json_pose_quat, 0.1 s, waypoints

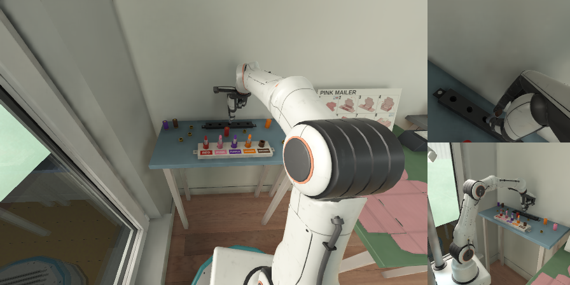R 722 167 75, 4 1 -100, 98 18 4, 0, tips 21 51 176, 23 82 178, 9 62 96, -14 58 85, -30 57 77. Base. Camera 25 168 515, 73 10 -67, 13 -99 0
{"arm": {"position": [0.722, 0.167, 0.075], "rotation": [0.013, 0.642, 0.767, 0.018], "gripper": 0.000, "thumb": [0.021, 0.051, 0.176], "index": [0.023, 0.082, 0.178], "middle": [0.009, 0.062, 0.096], "ring": [-0.014, 0.058, 0.085], "little": [-0.030, 0.057, 0.077]}, "base": [0.000, 0.000, 0.000]}

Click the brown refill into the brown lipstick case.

{"arm": {"position": [0.630, 0.072, 0.101], "rotation": [0.009, 0.640, 0.768, 0.016], "thumb": [0.022, 0.063, 0.173], "index": [0.025, 0.070, 0.174], "middle": [0.009, 0.063, 0.089], "ring": [-0.015, 0.060, 0.080], "little": [-0.030, 0.059, 0.073]}}
